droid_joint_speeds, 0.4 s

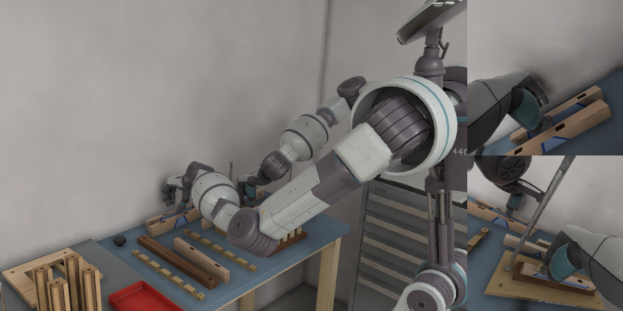R joints 92 24 -117 104 29 -77 117, 664 3 97, 13 -1 -99, 96 -24 12, 0, tips 20 47 152, 25 67 155, 9 56 79. L joints 48 19 -36 71 9 -48 33, 897 154 66, 26 0 -97, -97 2 -26, 30, tips 21 -33 153, 30 -84 154, 6 -83 154. Torso joints 555. Base. Camera -467 1262 894, 65 -68 -33, -72 -70 3

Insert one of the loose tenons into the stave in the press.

[0.00, 0.03, -0.01, 0.03, -0.04, 0.04, -0.04, 1.00, 0.003, 0.000, 0.002, 0.000, 0.000, 0.000, 0.000, 0.000, 0.000, 0.00, 0.00, 0.00, 0.00, 0.00, 0.00, 0.00, 0.74, 0.000, 0.000, 0.000, 0.000, 0.000, 0.000, 0.000, 0.000, 0.000, 0.000, 0.000, 0.000, 0.000]
